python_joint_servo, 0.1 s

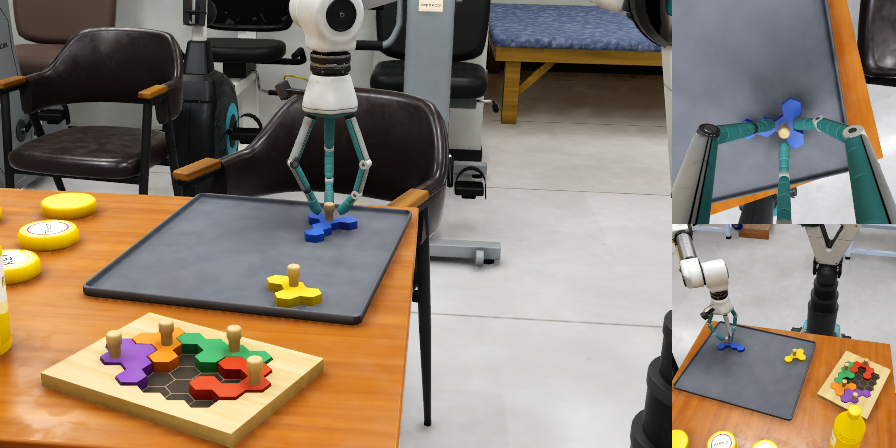R joints 108 66 -112 102 -88 77 -6, 508 -324 42, -1 0 -100, -76 -65 0, 29, tips 0 -21 199, 18 10 200, -18 11 199. Torso joints 251. Camera 291 1029 478, 14 -94 -32, -99 -16 1
arm.servo_j([1.885, 1.159, -1.954, 1.774, -1.545, 1.352, -0.102])
arm.gripper.move(0.029)
arm.move_thumb(0.000, -0.021, 0.199)
arm.move_index(0.018, 0.010, 0.200)
arm.move_middle(-0.018, 0.011, 0.199)
torso.move(0.251)

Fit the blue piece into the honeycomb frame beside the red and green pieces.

arm.servo_j([1.869, 1.157, -1.957, 1.772, -1.554, 1.335, -0.101])
arm.move_thumb(0.000, -0.020, 0.199)
